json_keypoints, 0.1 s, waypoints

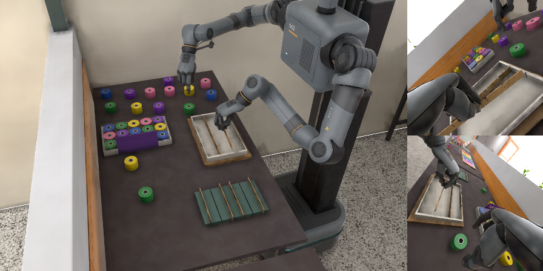R 464 -287 127, 0 -1 -100, 61 79 -1, 41, tips 17 7 124, 27 85 125, 6 44 75, -13 40 67. L 405 -33 71, 8 2 -100, -98 19 -8, 0, tips 16 -41 123, 24 -53 125, 6 -53 124, -13 -42 57. Base. Camera 864 1023 997, -25 -72 -65, -94 34 -1
{"right": {"points": [464.8, -286.4, 247.4, 445.8, -311.3, 127.7, 482.7, -263.3, 127.2], "thumb": [16.9, 7.4, 123.5], "index": [27.0, 85.1, 125.1], "middle": [5.6, 43.8, 75.3], "ring": [-13.1, 39.9, 66.9]}, "left": {"points": [395.5, -35.5, 190.4, 395.4, -31.4, 70.0, 415.0, -35.3, 71.6], "thumb": [15.9, -41.1, 122.6], "index": [24.0, -53.1, 125.2], "middle": [5.6, -52.6, 124.2], "ring": [-13.5, -42.0, 56.9]}, "base": [0.0, 0.0, 0.000]}

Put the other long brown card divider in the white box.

{"right": {"points": [464.3, -285.9, 247.7, 445.8, -310.6, 127.9, 483.1, -263.1, 127.6], "thumb": [17.0, 7.8, 123.5], "index": [26.9, 85.3, 125.1], "middle": [5.6, 43.8, 74.7], "ring": [-13.0, 39.9, 66.2]}, "left": {"points": [388.2, -45.5, 190.2, 388.6, -41.9, 69.8, 408.1, -45.8, 71.4], "thumb": [22.1, -74.2, 103.7], "index": [22.1, -31.1, 114.4], "middle": [5.6, -35.9, 113.4], "ring": [-13.3, -41.6, 57.1]}}
